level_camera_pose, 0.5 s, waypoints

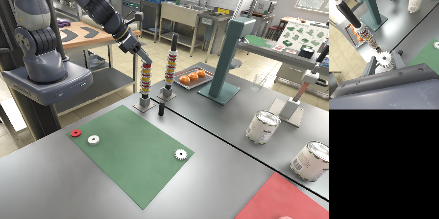R -39 275 684, 67 71 23, 32 0 -95, 47. Base. Camera 512, 7 61 79, 99 -11 0
R490569421567571523532500405047 B500500500

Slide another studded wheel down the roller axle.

R490571421568571521530500405057
